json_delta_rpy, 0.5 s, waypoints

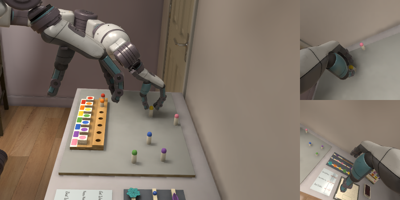R 616 -560 389, 0 0 -100, 100 0 0, 119, tips 21 -14 152, 30 130 154, 6 130 155. L 842 8 68, 0 0 -100, -97 -26 0, 24, tips 21 -36 153, 34 -80 154, 9 -80 154. Base. Camera 691 -1271 722, 10 89 -44, 99 -7 8

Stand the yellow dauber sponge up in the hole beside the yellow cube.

{"right": {"position": {"x": 0.4, "y": 0.6, "z": 0.0}, "rotation": {"roll": 0.0, "pitch": 0.2, "yaw": -0.1}, "thumb": {"thumb_x": 0.0, "thumb_y": 0.1, "thumb_z": 0.0}}, "left": {"position": {"x": 0.4, "y": 1.0, "z": -18.3}, "rotation": {"roll": 0.1, "pitch": -0.5, "yaw": -0.1}, "thumb": {"thumb_x": -0.7, "thumb_y": -0.4, "thumb_z": 0.0}, "index": {"index_x": -0.1, "index_y": 0.2, "index_z": -0.1}, "middle": {"middle_x": 0.0, "middle_y": 0.1, "middle_z": 0.0}}, "base": {"forward": -0.2, "left": -0.2, "turn_left": 0.0}}
